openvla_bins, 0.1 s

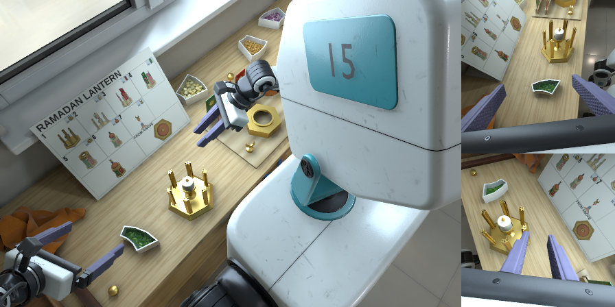R -87 -49 938, -62 54 58, -27 -83 49, 36. L -314 194 738, 25 -16 96, 93 32 -19, 128. Base. Camera 978, 0 -51 -86

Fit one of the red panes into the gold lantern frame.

134 115 135 128 121 117 74 128 128 128 128 128 128 255 128 128 128
